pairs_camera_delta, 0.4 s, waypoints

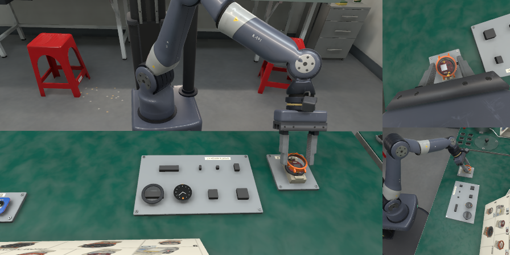R 258 78 593, -2 99 11, -100 -1 -6, 54. Camera 513, 4 -73 -68

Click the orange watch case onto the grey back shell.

position x=+6 y=+7 z=+7 rotation rx=-0.1 ry=+0.1 rz=-0.3 grip=-12
